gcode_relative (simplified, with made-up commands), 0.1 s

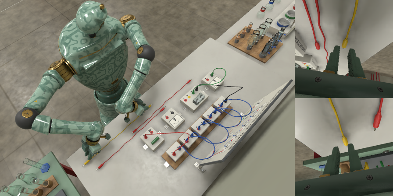R 474 -418 831, 1 -57 -82, 100 -1 1, 18. L 473 4 826, 2 59 -80, -100 2 -1, 18. Base. Camera 968 -283 1854, -44 28 -85, 68 73 -11

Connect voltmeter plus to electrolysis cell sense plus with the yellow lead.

T1 G91 G1 X1.3 Y-5.5 Z-7.0 A0.0 B0.0 C0.3 S18.3
T2 G91 G1 X-0.6 Y4.1 Z-5.9
